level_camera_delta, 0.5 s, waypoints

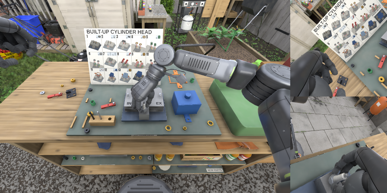R -5 402 309, 1 100 1, -82 1 -57, 13, tips 14 33 123, 24 62 125, 6 60 124, -10 40 63, -21 39 57. L -332 174 294, -1 100 -1, -26 -1 -97, 17, tips 17 -24 106, 17 -70 108, 6 -44 74, -10 -40 66, -22 -39 59. Base. Head 0 45. Camera 494, 0 73 68, 100 0 0

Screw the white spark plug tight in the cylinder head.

R500500499500601502487t504515496i498490497m500493497r500500495l500501496 L501499499500500500501t500500500i500500500m500500500r500500500l500500500 B500500500
